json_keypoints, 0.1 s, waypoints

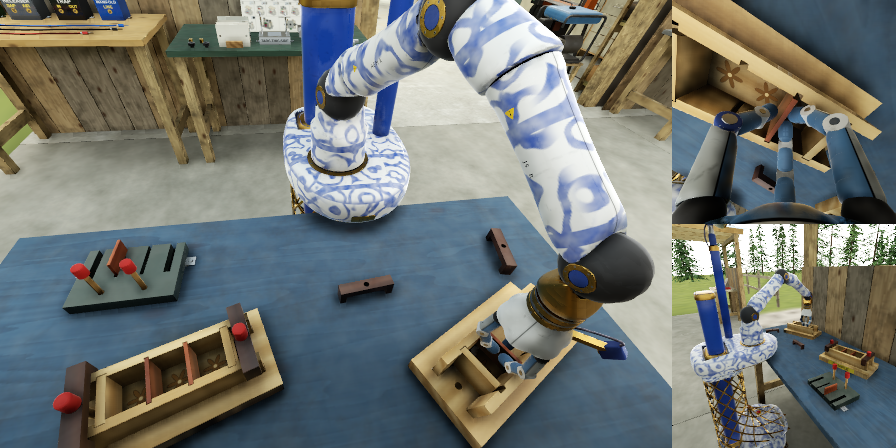R 578 192 79, -4 6 -100, 41 -91 -7, 12, tips 0 -17 147, 10 8 145, -9 8 145. Base. Camera 721 -135 570, -68 15 -72, 17 99 4
{"arm": {"points": [582.8, 184.3, 198.4, 571.5, 206.2, 79.9, 584.5, 177.1, 77.6], "thumb": [0.0, -17.0, 147.3], "index": [10.0, 8.1, 144.9], "middle": [-9.2, 7.8, 144.9]}, "base": [0.0, 0.0, 0.000]}

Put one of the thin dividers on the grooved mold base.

{"arm": {"points": [582.9, 184.3, 199.4, 571.3, 207.0, 81.0, 585.0, 176.4, 78.5], "thumb": [0.0, -17.9, 147.3], "index": [11.3, 8.8, 145.1], "middle": [-8.8, 7.3, 144.9]}, "base": [0.3, -0.4, 0.000]}
